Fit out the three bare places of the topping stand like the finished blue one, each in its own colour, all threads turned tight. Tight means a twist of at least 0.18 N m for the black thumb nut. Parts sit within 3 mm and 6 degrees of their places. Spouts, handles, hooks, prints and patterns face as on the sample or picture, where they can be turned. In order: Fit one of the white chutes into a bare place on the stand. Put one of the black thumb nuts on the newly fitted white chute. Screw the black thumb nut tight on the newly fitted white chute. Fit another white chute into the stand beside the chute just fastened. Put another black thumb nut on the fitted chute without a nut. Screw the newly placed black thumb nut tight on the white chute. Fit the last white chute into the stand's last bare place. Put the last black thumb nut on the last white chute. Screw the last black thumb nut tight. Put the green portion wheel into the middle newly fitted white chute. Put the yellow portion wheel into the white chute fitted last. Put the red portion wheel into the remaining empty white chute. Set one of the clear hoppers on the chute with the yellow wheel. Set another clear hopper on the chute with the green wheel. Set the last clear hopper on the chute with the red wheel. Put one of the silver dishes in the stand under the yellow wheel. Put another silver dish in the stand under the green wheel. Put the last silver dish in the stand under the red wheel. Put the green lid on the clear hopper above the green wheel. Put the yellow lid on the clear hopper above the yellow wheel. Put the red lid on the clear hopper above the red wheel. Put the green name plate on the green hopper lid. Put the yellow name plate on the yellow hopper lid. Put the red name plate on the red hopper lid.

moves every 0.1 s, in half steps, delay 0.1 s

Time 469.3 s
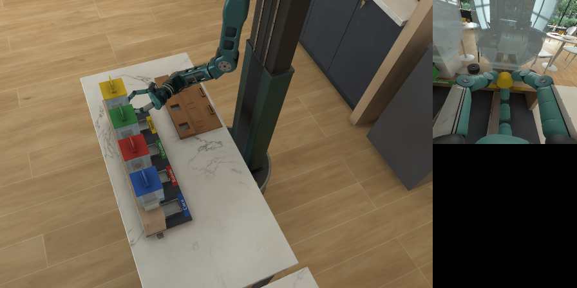C556 R428797486410521462472540587030t500476653i521512652m480512652e524748514

hold
hold
hold
hold
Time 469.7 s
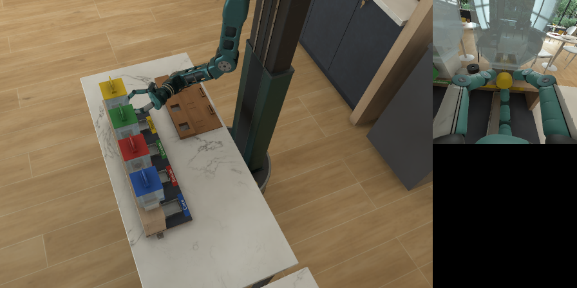C556 R428797486410521462472540587038t500472653i523513652m477513652e524748514

hold
R500500498496502498500
R502500498494502496500
R502500498494504496500
R502500498494504498500
hold
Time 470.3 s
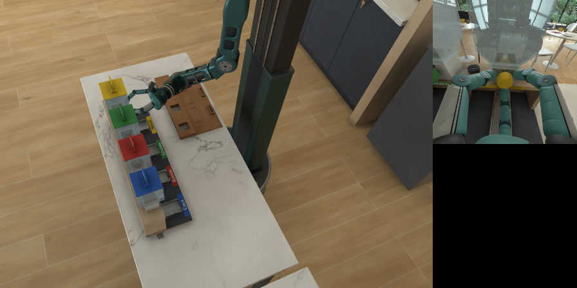C556 R429797485410521463475544586038t500472653i524514652m477513652e525748514

hold
hold
Rt500506500i496498500m504498500
Ri491495500
Rt500506500m504498500
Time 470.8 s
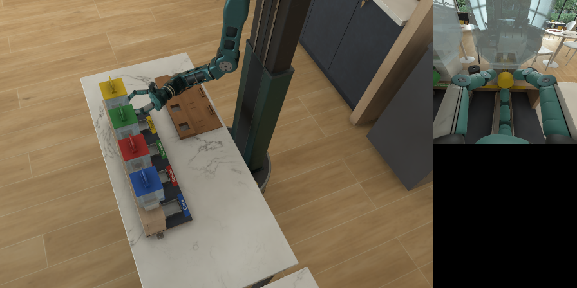C556 R429797485410521463475544586031t500476653i521512652m479512653e525748514

Rt500506500i496498500m504497500
Rt500501500i501500500m504497500
Rt500503499i497498499m502499499
Rt500506497i492495496m505497497
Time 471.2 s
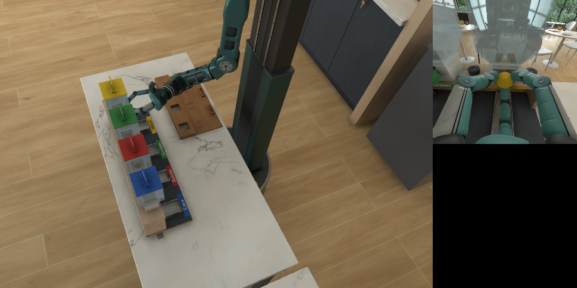C556 R429797485410521463475544586027t500478653i519511653m481511653e525748514

Rt500508496i489493495m507496496
hold
Rm507496497
Ri491495496
hold
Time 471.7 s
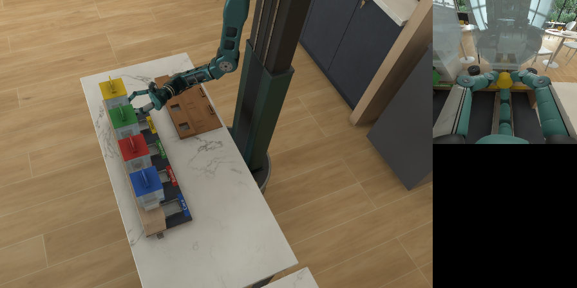C556 R429797485409521463475544586025t500479652i518510653m482511652e525748514

hold
R500500498496502498500
R502500496494504496500
R502500496492506496500
R502500496492506498500
Rt500508497i489493495m509495496
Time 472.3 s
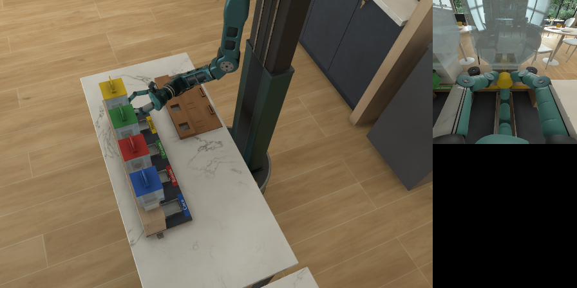C556 R429797485409521465479549585025t500479652i518510653m482511652e526748514

Rt500509496i488493494m510495495
Ri487492494m511495495
Rm511495495
Rt500507498i491494496m508496497
Rt500502499i497498499m503499499
Rt500499500i501500500m499500500
Rt500499500i501501500m499501500
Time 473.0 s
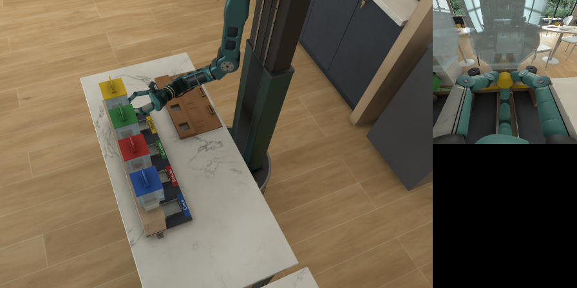C556 R429797485408521466480550584028t500478652i519511653m481511652e526748514

Rt500498500i501501500m498501500
R500500498t500497500i501501500m498501500
Rt500496500i504502499m496502500
Rt500496500i504503499
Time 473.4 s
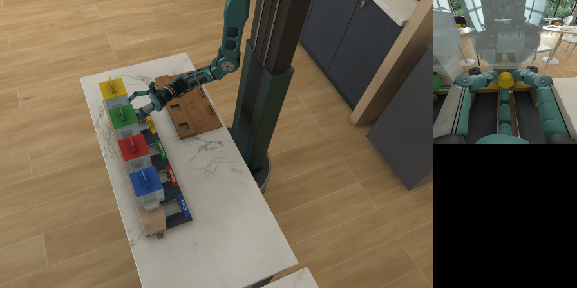C556 R429797484408521465480550584034t500475653i522513653m478513652e526748514

hold
Ri501501500
hold
hold
R516496506
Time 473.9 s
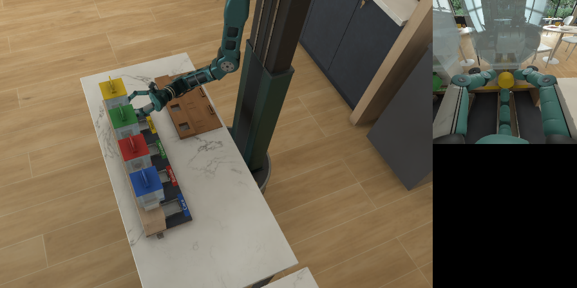C556 R429796485408521465479550584038t500473653i524514652m476514652e526748514

R536492512
R558488523
R572482529
R580480531
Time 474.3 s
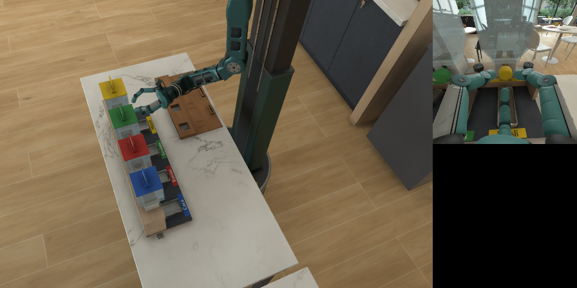C556 R440794489409521465479550584038t500473653i524514652m476514652e537748511

R576482527
R560488521
R542492514
R520496508
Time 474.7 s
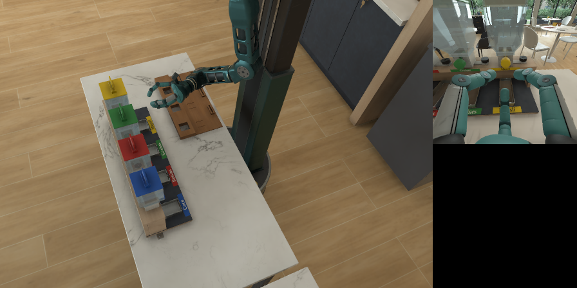C556 R454791494408521466480550584038t500473653i524514652m476514652e545745502

R506498502
hold
hold
hold
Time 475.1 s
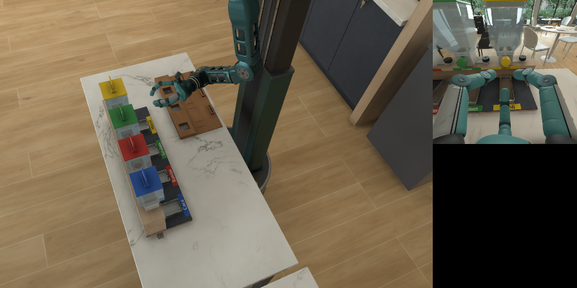C556 R454791494408521465480550584038t500473653i524514652m476514652e545745501

hold
hold
hold
hold
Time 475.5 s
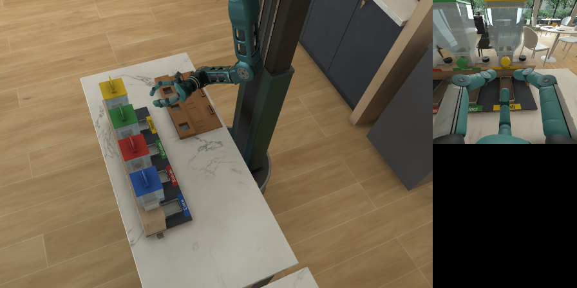C556 R454791494408521465480550584038t500473653i524514652m476514652e545745501

hold
hold
hold
hold
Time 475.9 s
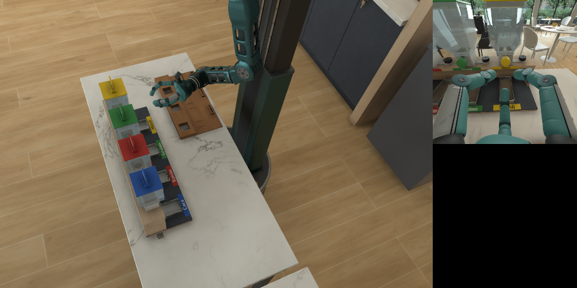C556 R454791494408521465480550584038t500473653i524514652m476514652e545745501

done
